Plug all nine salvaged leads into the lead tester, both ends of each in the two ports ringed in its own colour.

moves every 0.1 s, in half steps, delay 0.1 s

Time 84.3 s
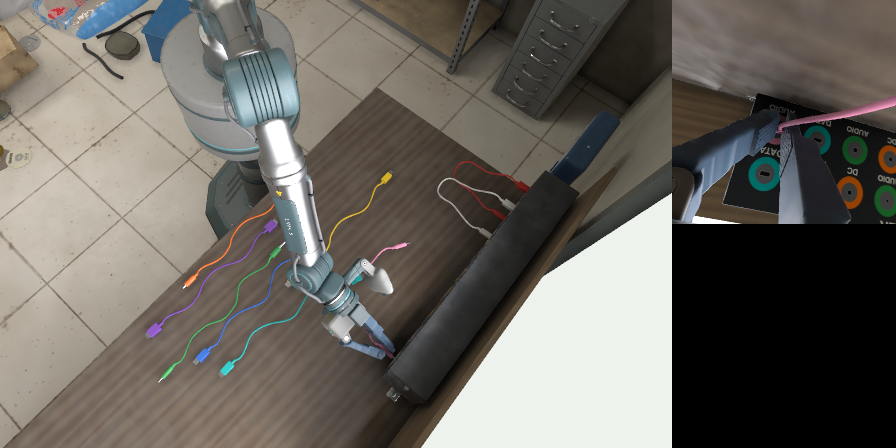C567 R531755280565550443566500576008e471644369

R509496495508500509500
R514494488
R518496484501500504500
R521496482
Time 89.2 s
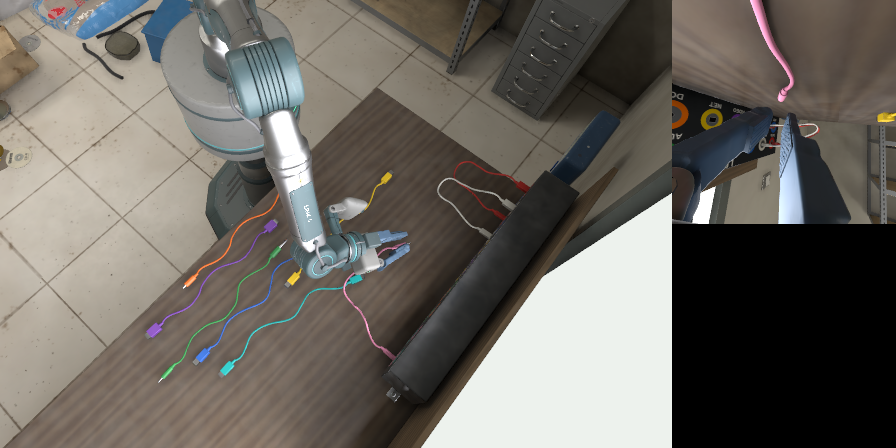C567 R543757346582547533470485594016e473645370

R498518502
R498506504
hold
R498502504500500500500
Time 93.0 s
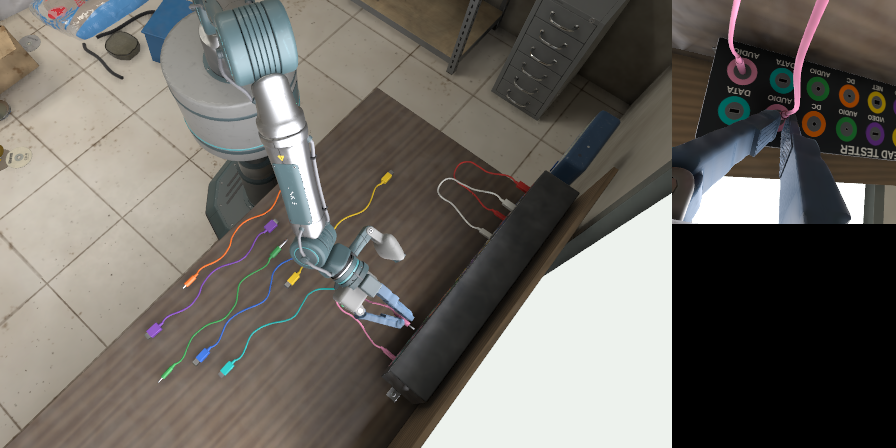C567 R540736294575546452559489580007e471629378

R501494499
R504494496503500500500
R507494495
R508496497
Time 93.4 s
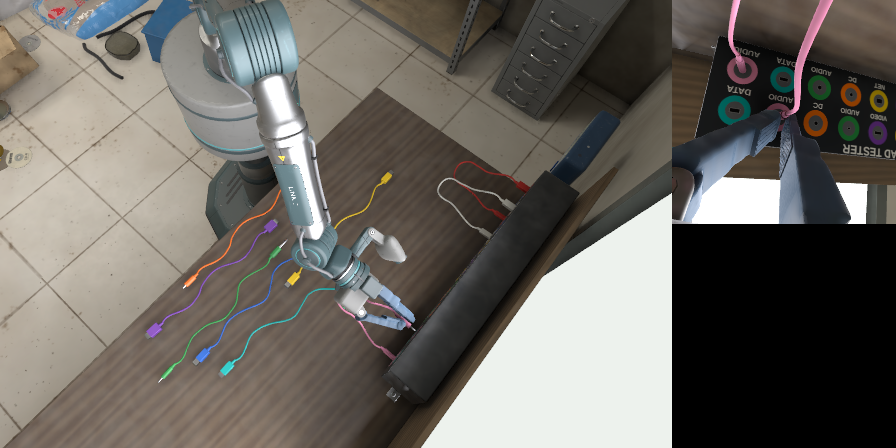C567 R541735293575546452559488580007e471629377

R508496497
R507496495
R507496495
R508496494
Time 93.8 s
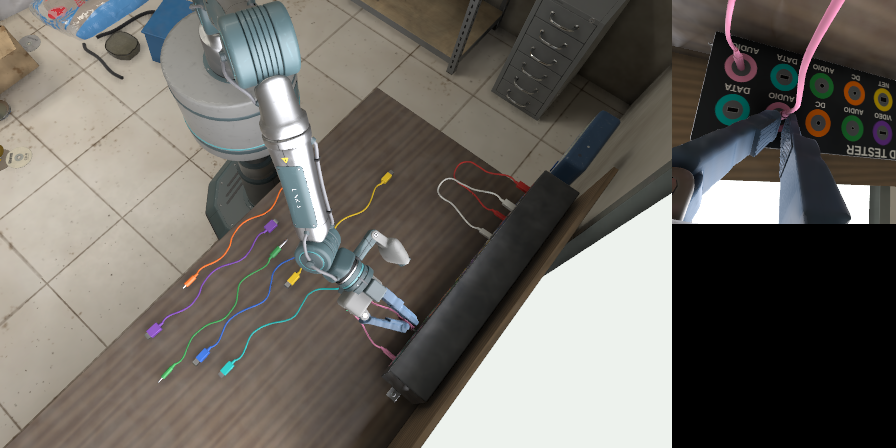C567 R542735291575546452559487580006e472630377

hold
hold
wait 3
R503496500498500499510
hold
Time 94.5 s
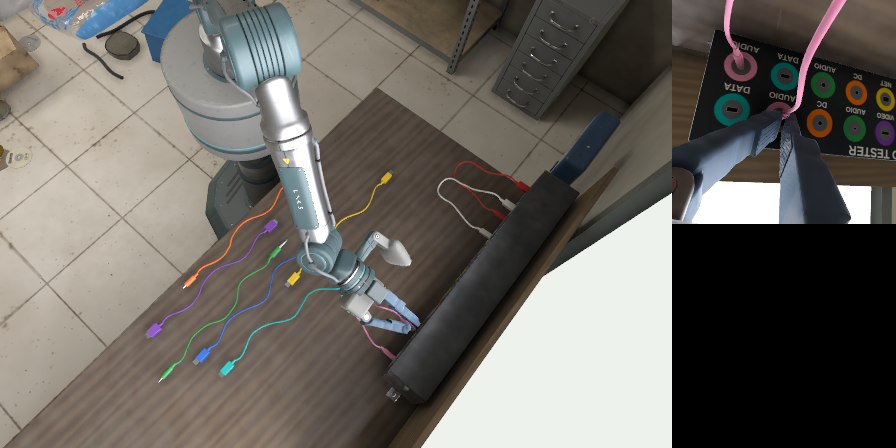C567 R543735291575547453559487580006e472631377

hold
hold
hold
hold
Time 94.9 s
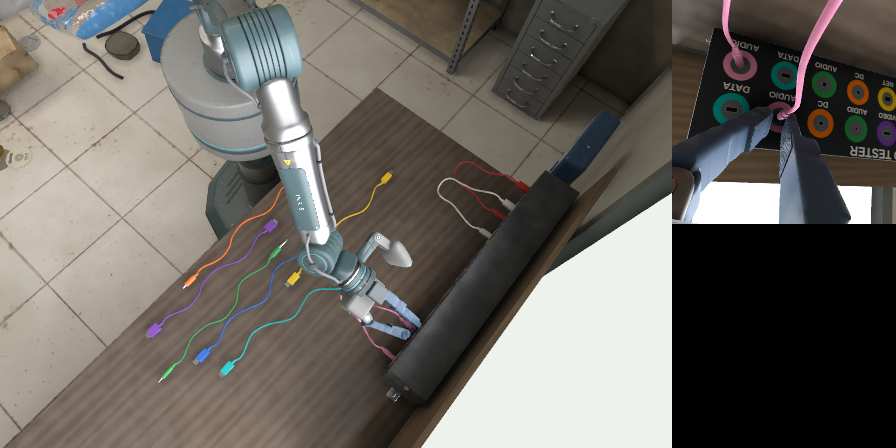C567 R543735290575546452558487580016e472631377

R496500507495504506500
R494510513487514518500
R494518516488516519500
R494518508493508510500
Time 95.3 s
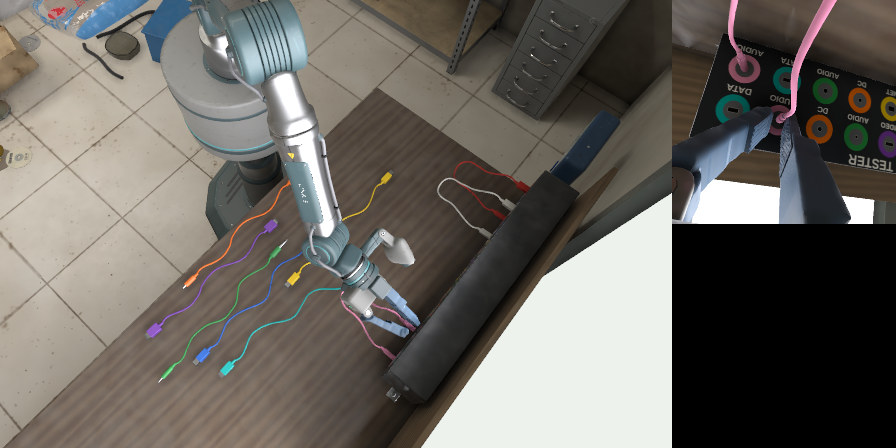C567 R542738292567549444565498576016e476629380

R494512500497502503500
hold
R498496501500500500484
hold
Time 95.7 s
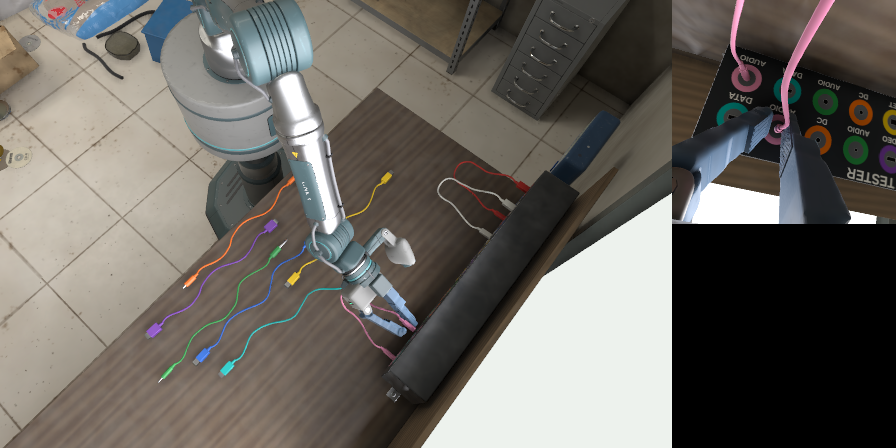C567 R542740292566549443565500576016e476630379

hold
hold
hold
hold
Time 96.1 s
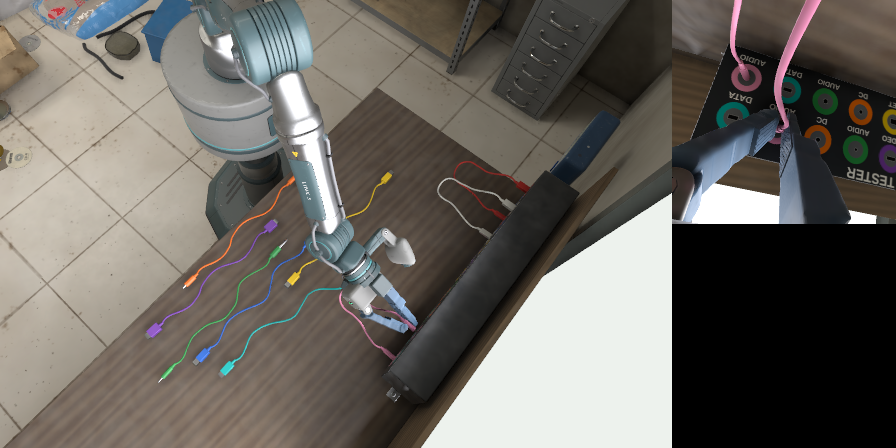C567 R542740292566550443565500576008e476630379

R501496502503500503500
R506496498507500508500
R512496492507500508500
R515496490504500505500
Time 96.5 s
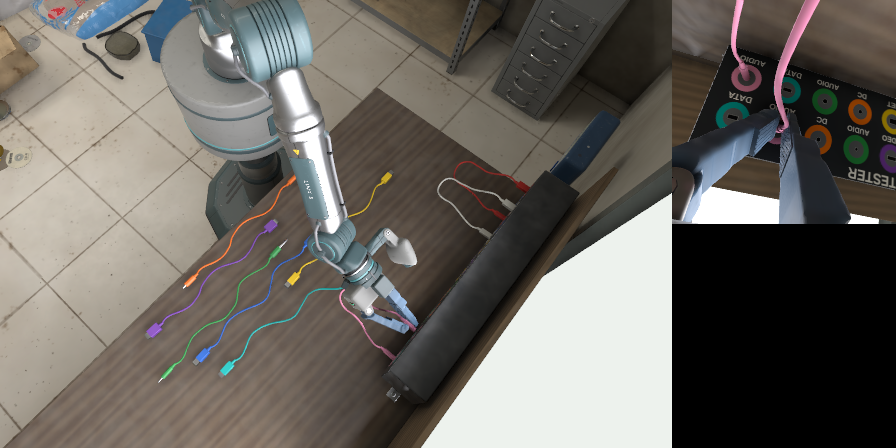C567 R542739291564554445565499576008e476629380

R518496487
R521498484
R524496482
R525496480496500498500
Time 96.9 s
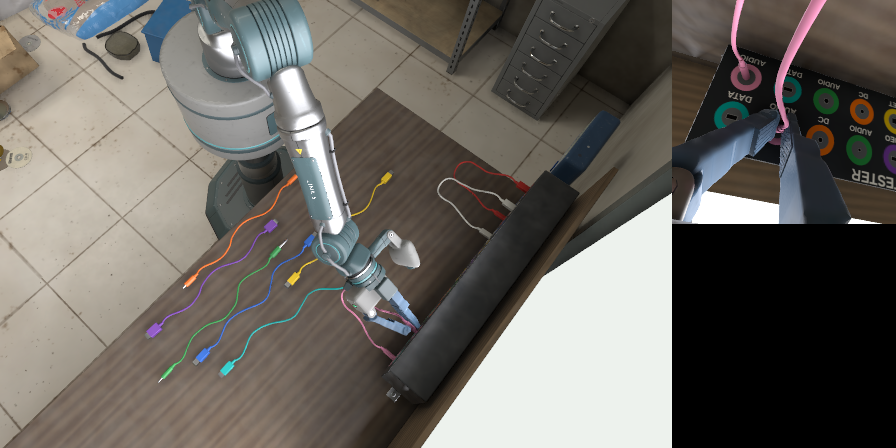C567 R543739291563556446565499576008e477630379

R527496479
R527496479496500495500
R521496484
R512496492
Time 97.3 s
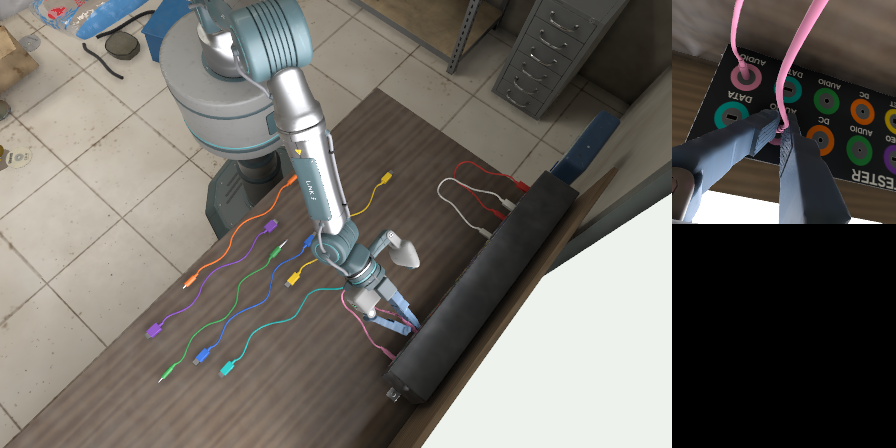C567 R543740291564554446565499576007e477630379

R504496499
R498496504
R497496505
hold
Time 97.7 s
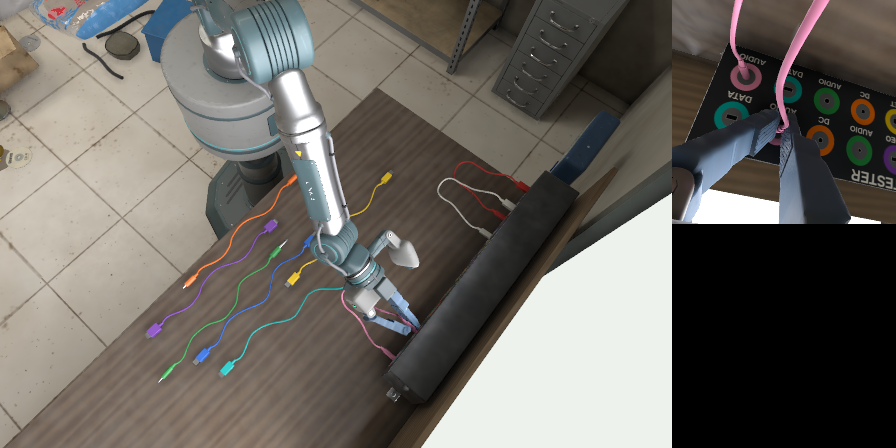C567 R543740291564553445565499576007e477629379

hold
R498496507500500500510
R497496505500500500509
hold
R497496505
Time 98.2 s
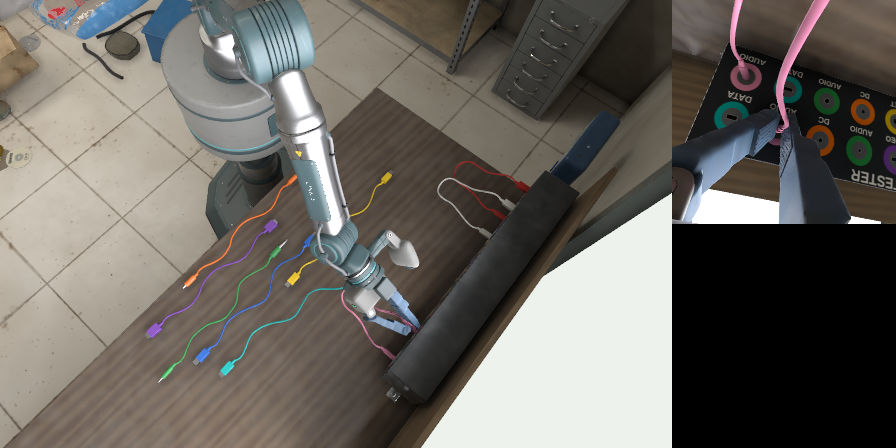C567 R543740291564553445565499576017e476629379

hold
hold
R494492511
R479484524
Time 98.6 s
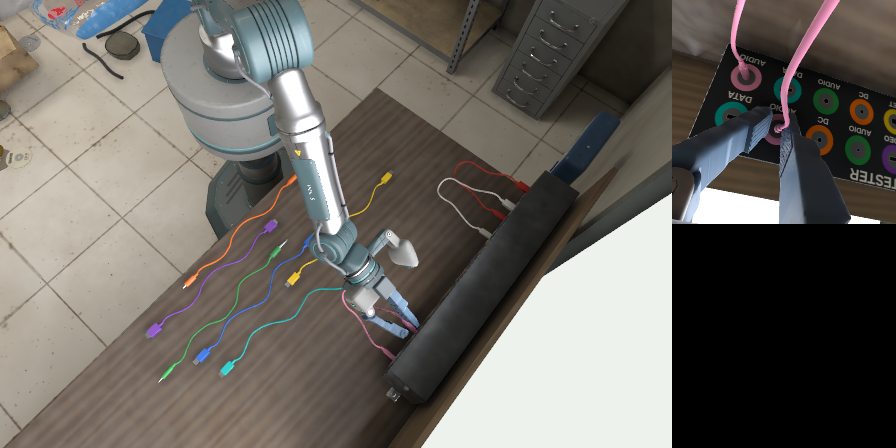C567 R542739292564553445565499576017e476628380

R463470537
R451456548
R440450553500504500500
R428454555500512500500
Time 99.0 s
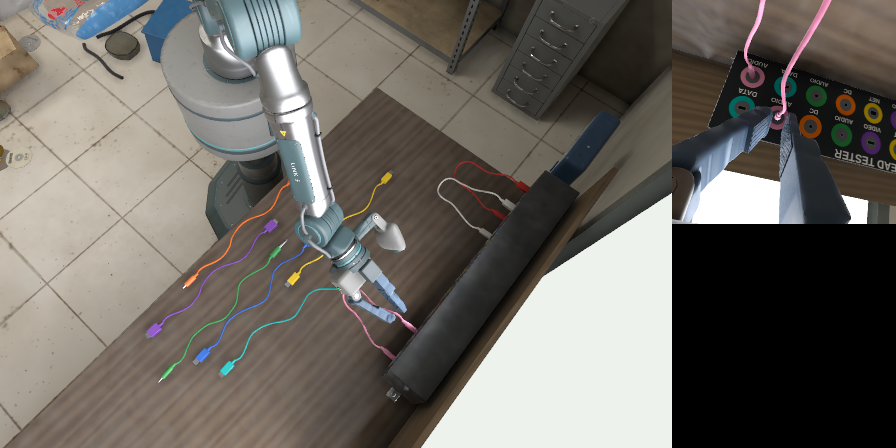C567 R532732301564553444566499575017e470618386

R415476555501524499505
R400504551504540496500
R393530545504556493500
R387546541503568492500
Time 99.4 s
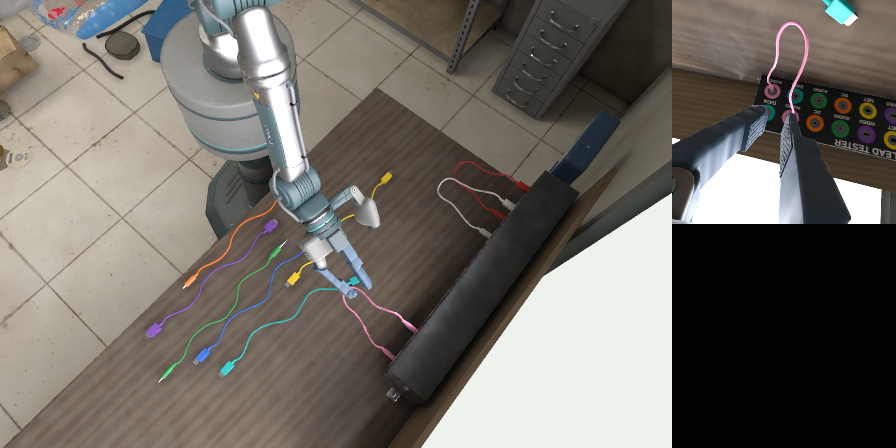C567 R512731311548552430584495554022e467610392

R391550537503578495500
R401542533502586494500
R416534530501588494500
R432526525500588494500
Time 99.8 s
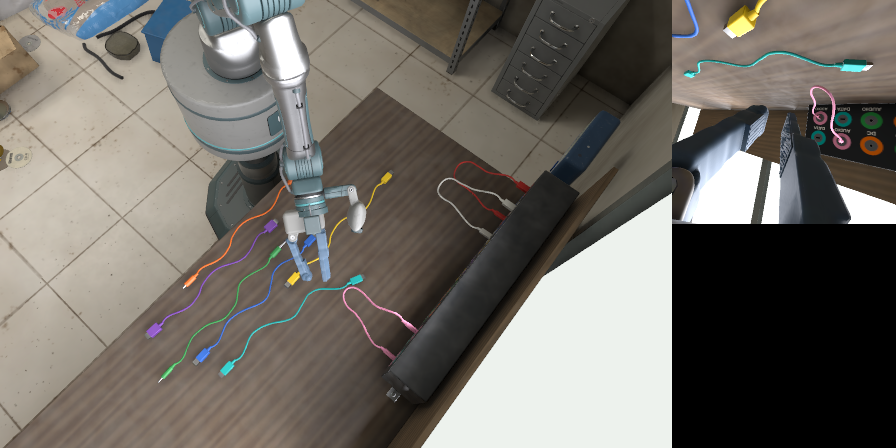C567 R493740317510553415599490505022e474613392

R445520523499586496500
R459518522500580496500
R468520521500568496500
R479526515497546497500
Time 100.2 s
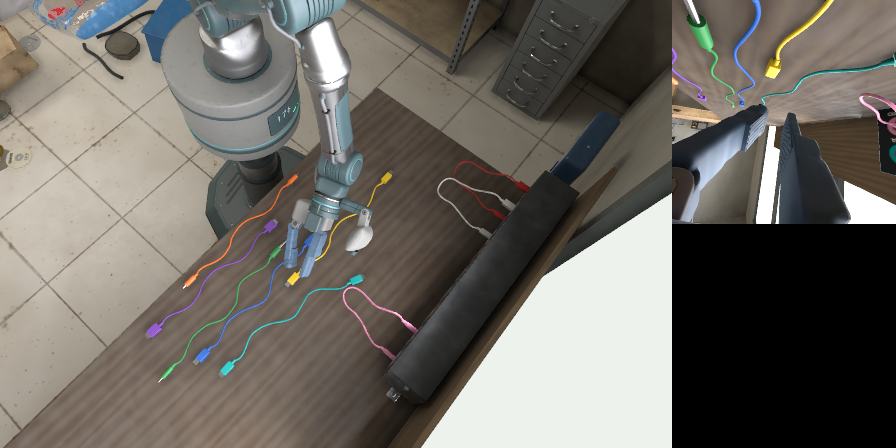C567 R481745321459553426582486445022e489621394

R487526510499526499500
R495514506500512500500
hold
hold
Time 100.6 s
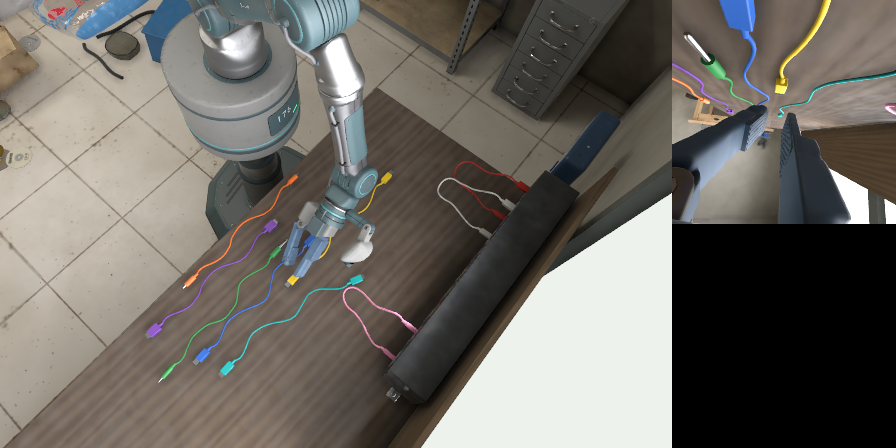C567 R480749322450553431575486435022e492625392

hold
R497514498
R494532495
R491542496501500498500
R494542498
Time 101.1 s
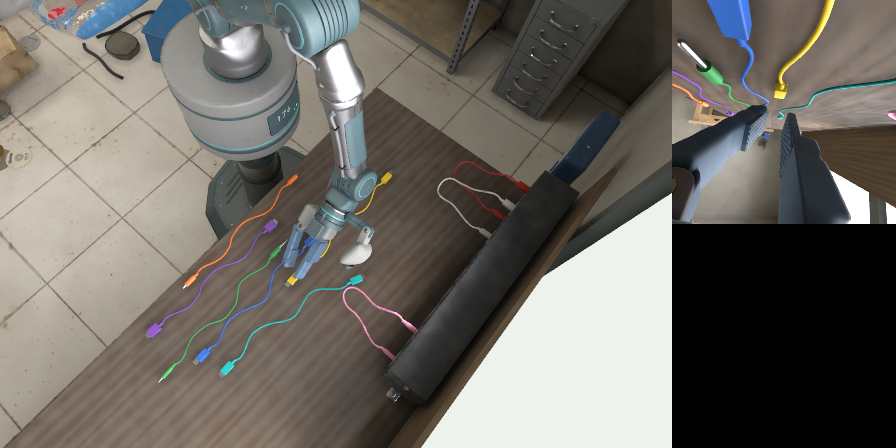C567 R479754321450553431575486435022e493630389

R496534502
R499524502
R499512502
R499506502500500500479
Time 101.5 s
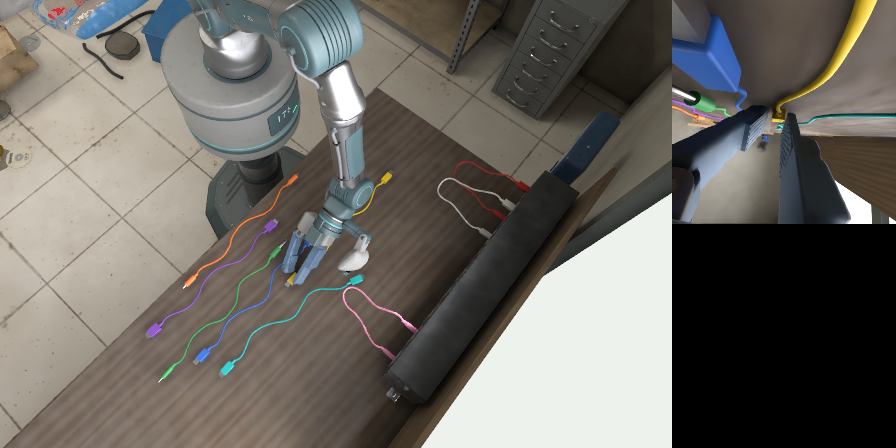C567 R478760321450553432575486435021e494634387

hold
hold
R503504500
hold
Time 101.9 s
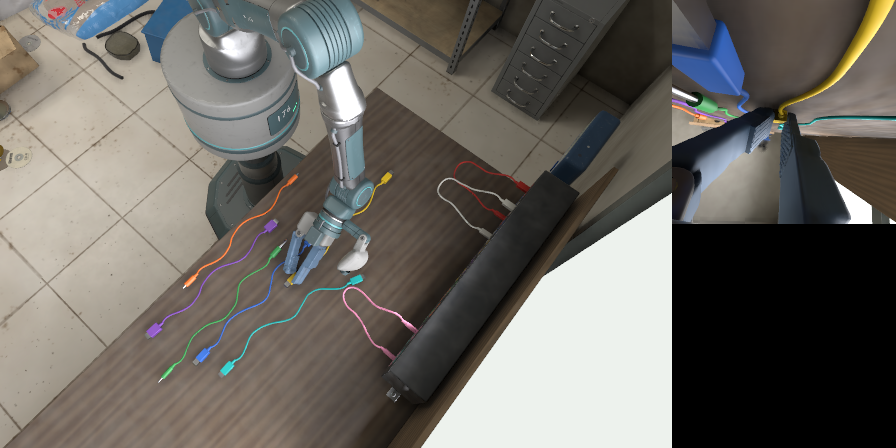C567 R478760321450553432574487435013e495635387

hold
R507484500500498497500
R516464502500492497500
R538454508500476500500
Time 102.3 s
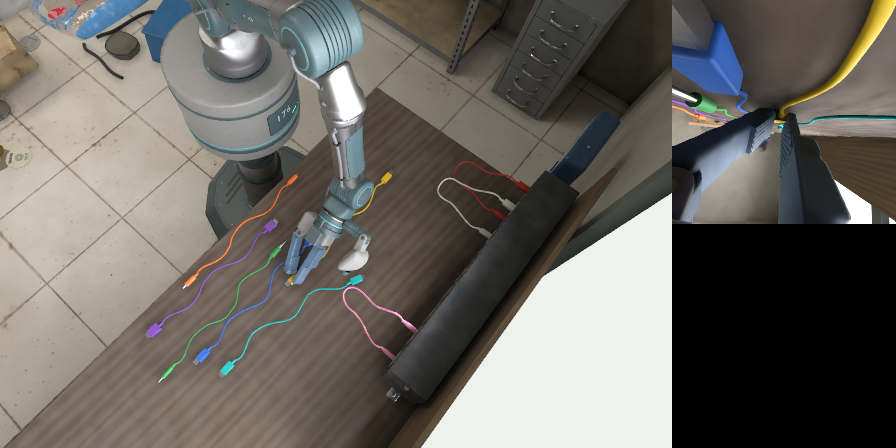C567 R479758321451553431575486436013e494632389

R565460517499460502500
R594474520499446502500
R610484521499436501500
R617490526498432501500
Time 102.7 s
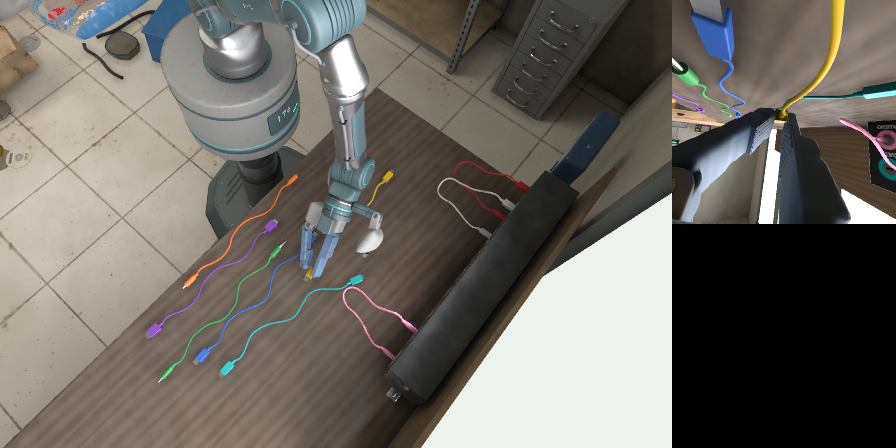C567 R495752324475553419592486463013e496625395

R617490528499432498500
R614490527499434498500
R608490526498436501500
R602492527498438500500
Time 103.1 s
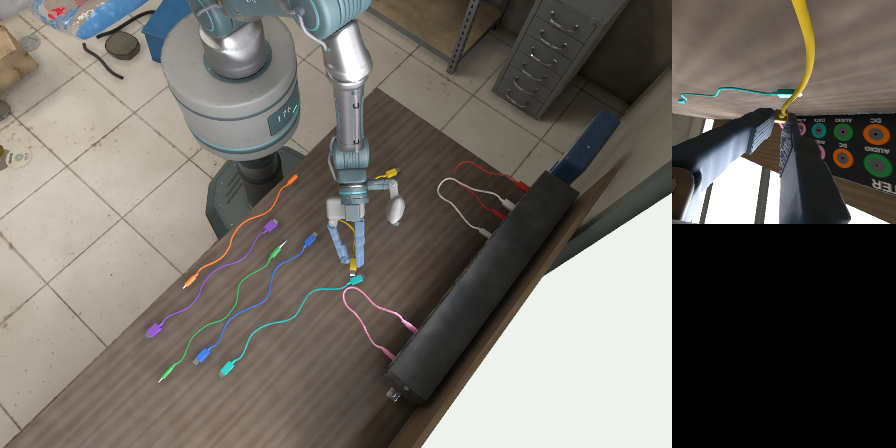C567 R520750329516552416599487510013e497623398

R599490525498440498500
R597490524498440498500
R595490526498442500500
R594492527500442500500
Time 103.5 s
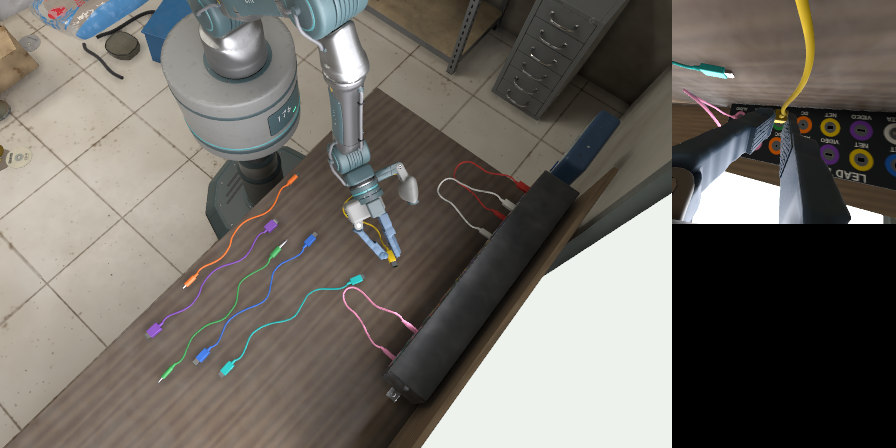C567 R541749334550551430585487551013e495623396

R592492522501446498500
R579498506499460497500
R566504486498474499500
R556508472
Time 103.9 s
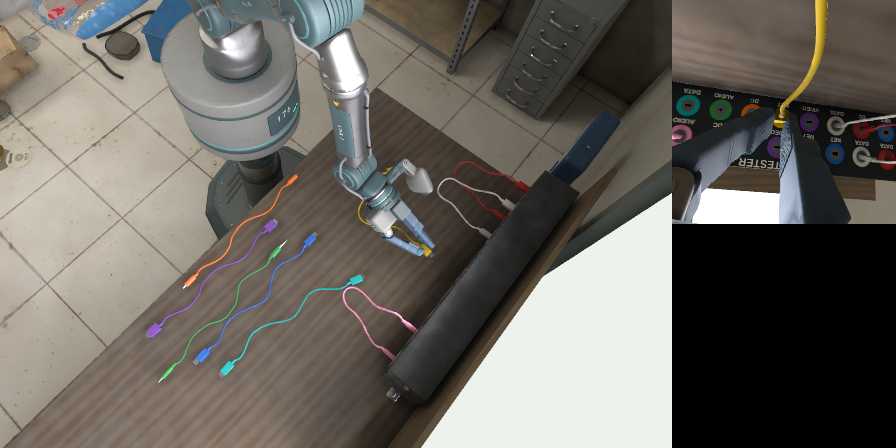C567 R560749337571550450563487576013e495627393

R545508467500496500500
R534504471
R525500479
R513496490
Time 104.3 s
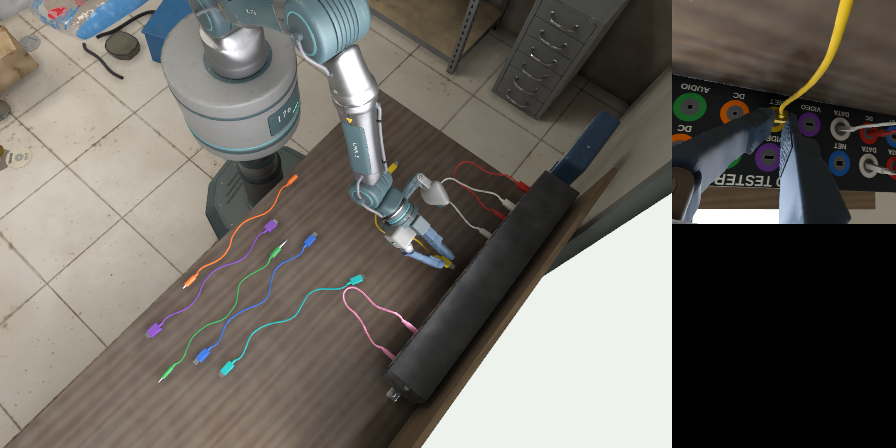C567 R569751331572550453560487579013e497631391

hold
hold
hold
hold
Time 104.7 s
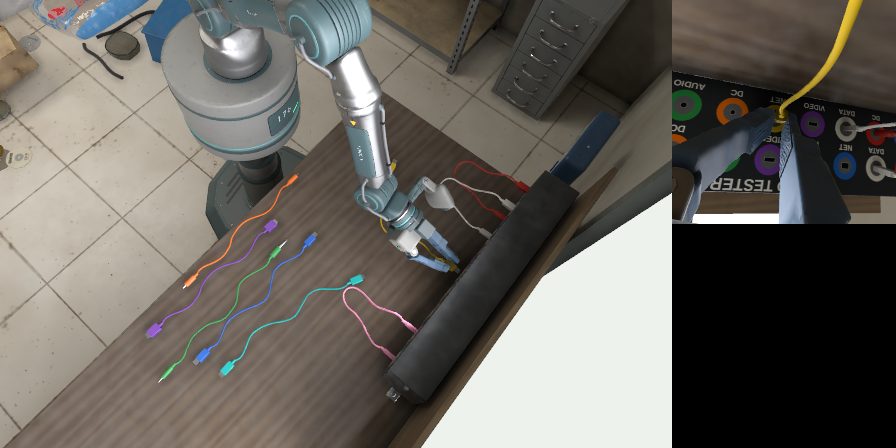C567 R570751330572550452561487579013e497632391

R500498500503500503500
R503498497503500505500
R504498495502500504500
R507496495
R510498495
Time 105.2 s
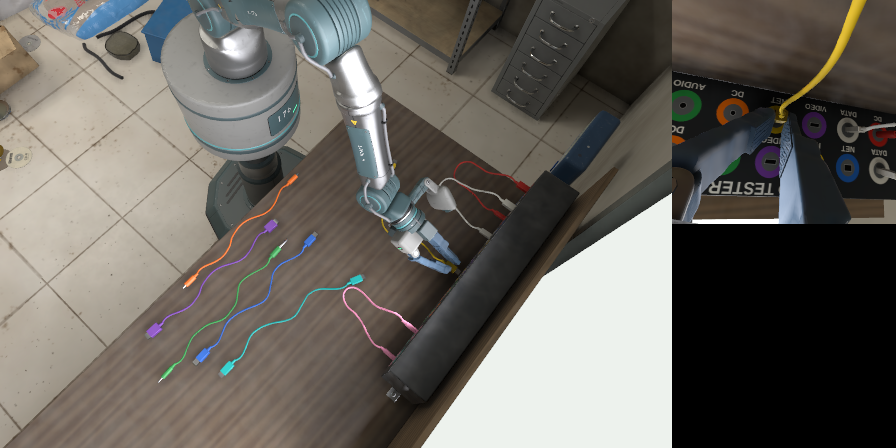C567 R571751328571553453561487578013e497632391

R510496495
R505498497
hold
hold
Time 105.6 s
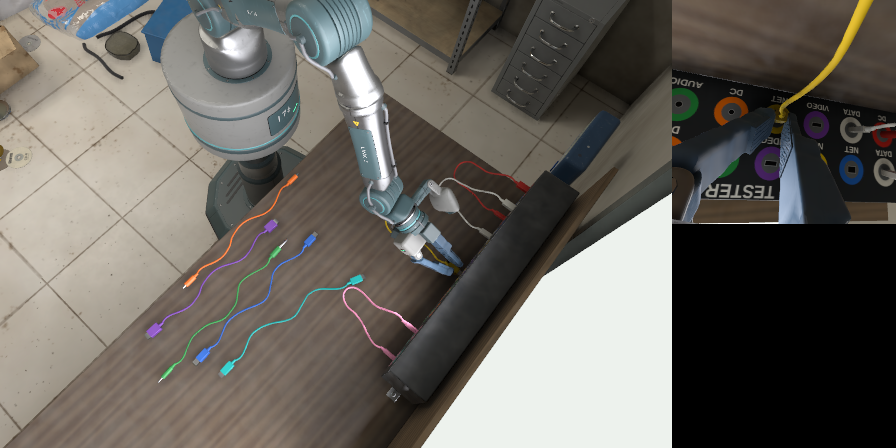C567 R572751327571553453561487578013e498632391

hold
R505496497497500497500
R509496492495500493500
R515496489494500492500
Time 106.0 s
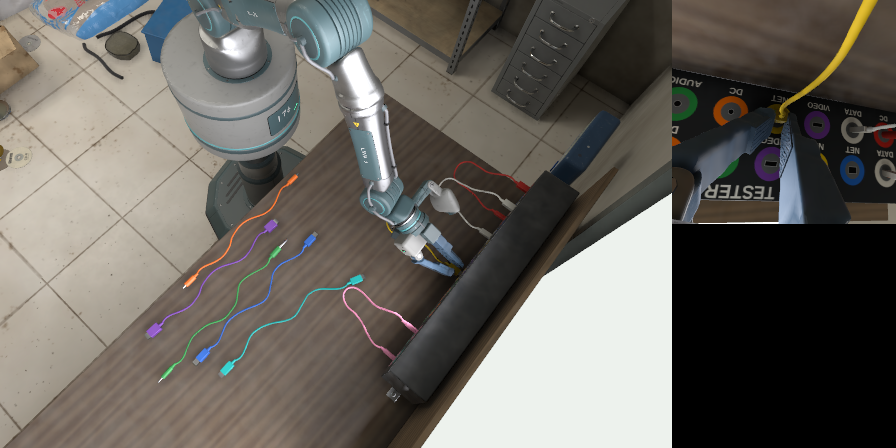C567 R573751327572551453561487578013e498633391

R517494486494500492500
R521494484494500495500
R520494485
R521496484
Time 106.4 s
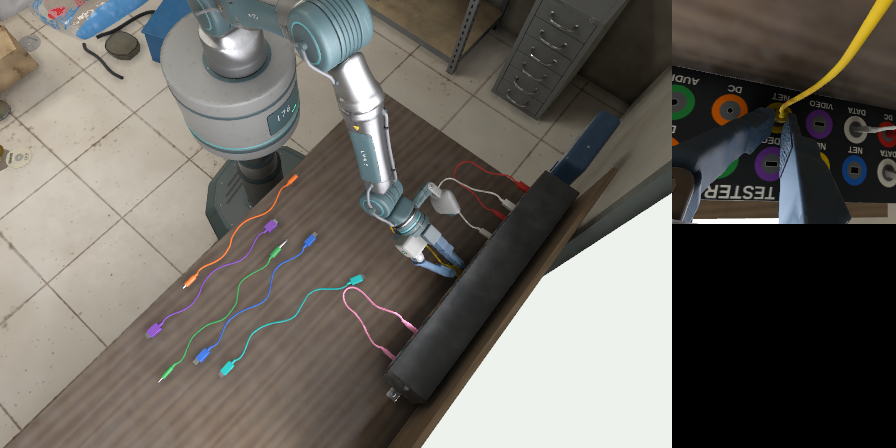C567 R574751326573548452561488579013e499635390

R519496484
R512496492
R504496498
R500496503
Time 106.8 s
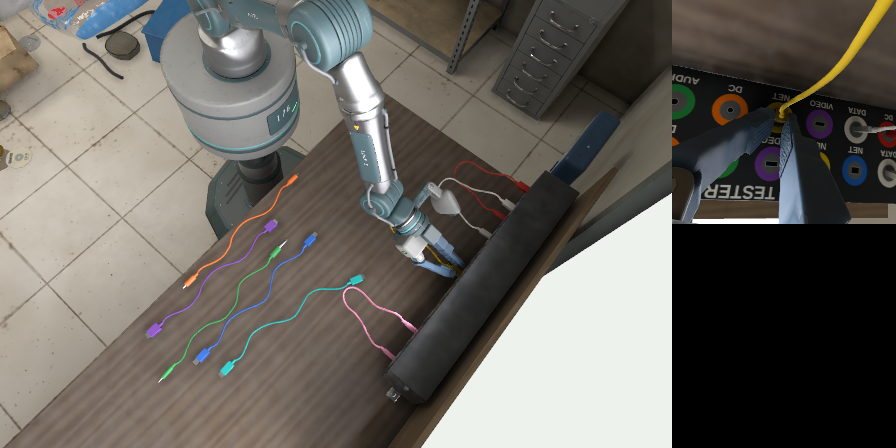C567 R574751326573548451561488579013e499635390

R496496505
R495496506
hold
hold
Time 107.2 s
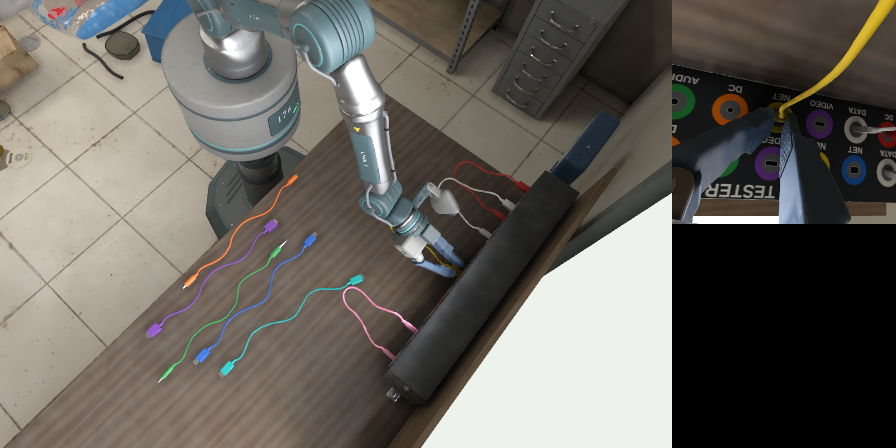C567 R574751326574547451560488579013e499635390

R495496506500500500510
R495496506500500500508
R496496505
hold
R494494508
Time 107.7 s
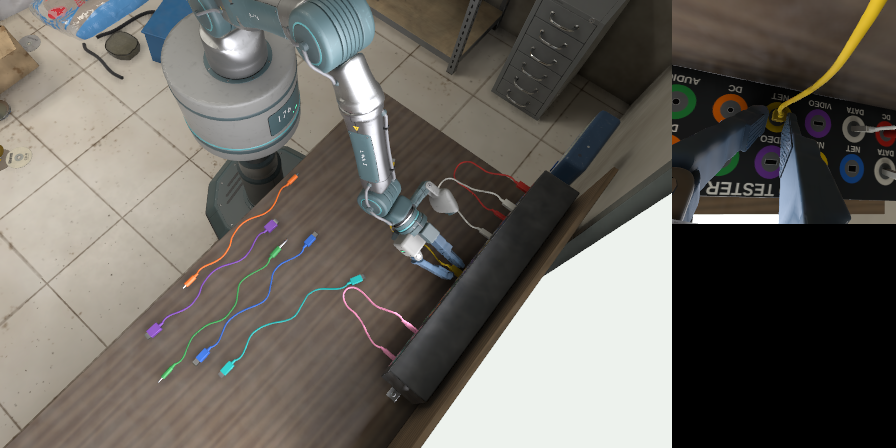C567 R573750327574547451560488579021e498634390

R481486520
R466480534
R454476545
R448478556500494500500
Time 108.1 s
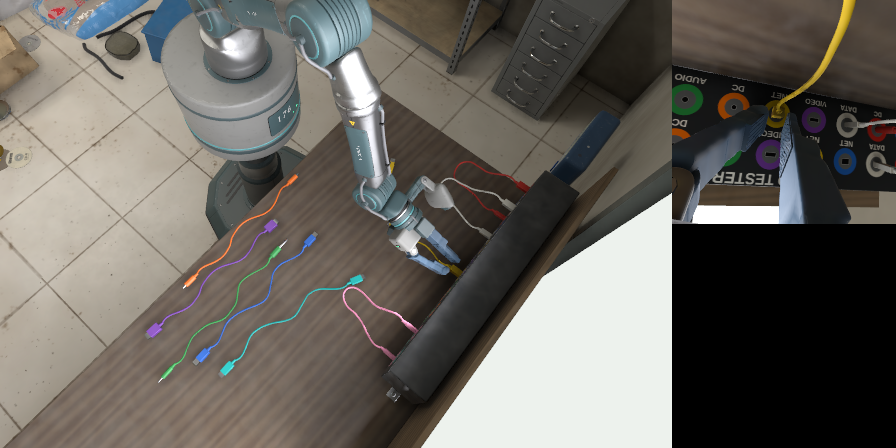C567 R568748332573547451560488579021e496629392

R447478567500482500500
R456480579502462501500
R472484589503438503500
R483488594503422506500
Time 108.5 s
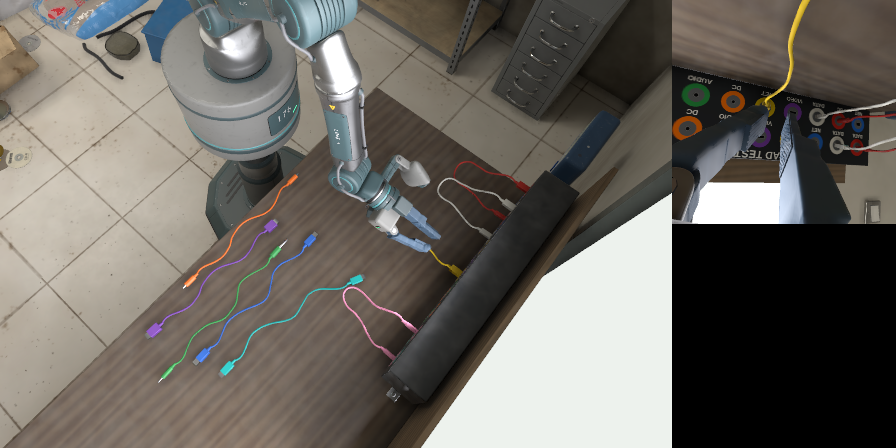C567 R558744347581548466544488589021e487622391

R483490597502414506500
R480490601501410506500
R475490606500406506500
R471490608499404508500
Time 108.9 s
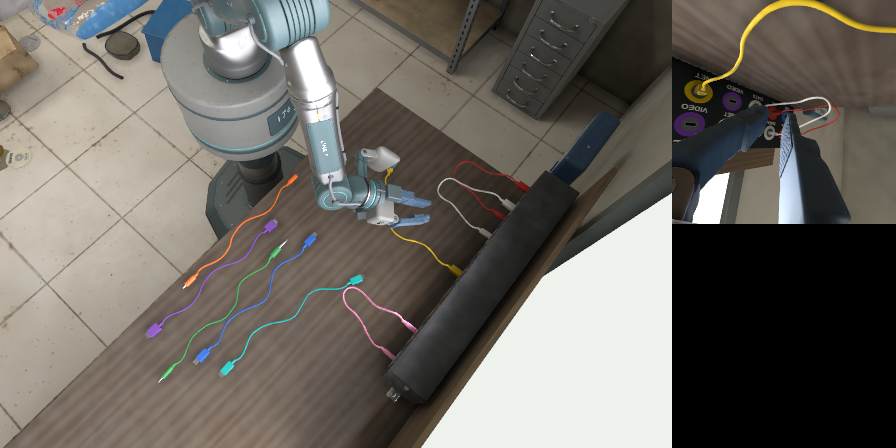C567 R555742367584551520484488598021e481622387

R468490608498402508500
R467490605496402507500
R466490603495402507500
R466490598494406506500
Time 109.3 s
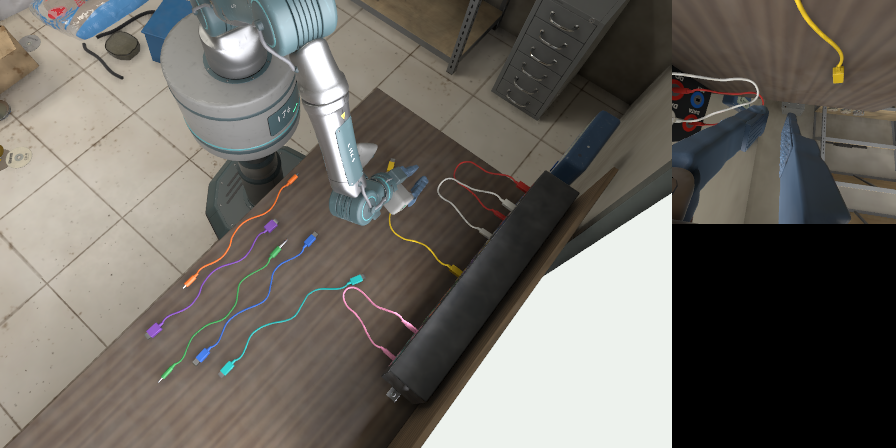C567 R548740389549555567425487565021e488625390

R469490584496416504500
R475492568495430504500
R481498549496450502500
R487502533498468501500
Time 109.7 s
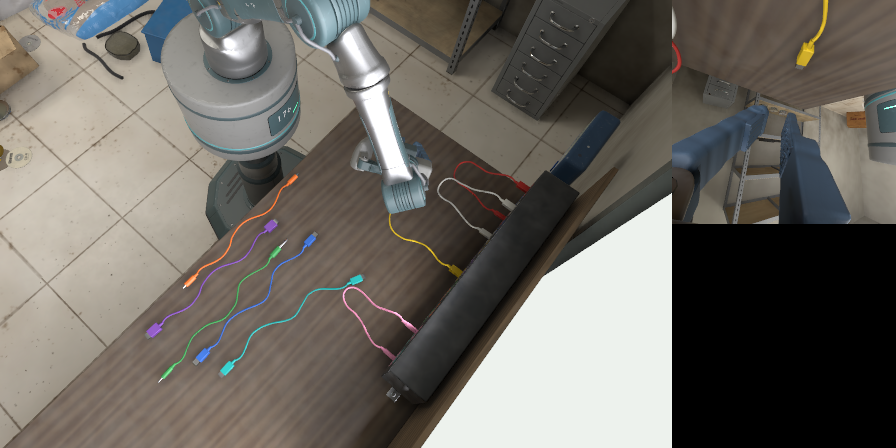C567 R543738405504559581402487515021e499626397

R493502517500484500500
R497500505500494500500
hold
hold
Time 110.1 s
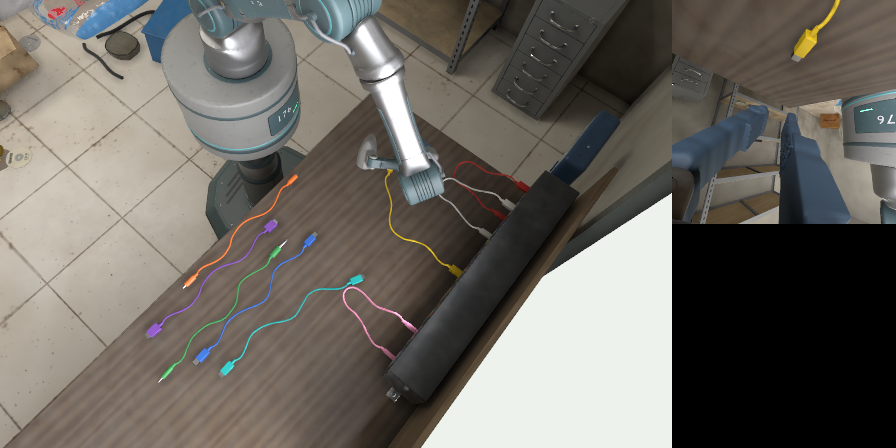C567 R541739408495559580401486504021e501627398

R494516493504508499500
R488536484508518500500
R483554473510526500500
R480562468511530497500
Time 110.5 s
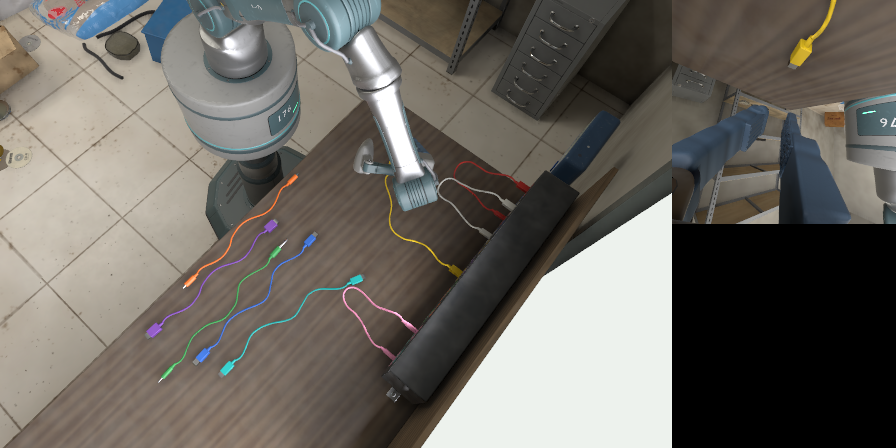C567 R540744405502556583402486512021e499633392

R482562475509526497500
R487554484506518499500
R496542496
R498530501500502500500
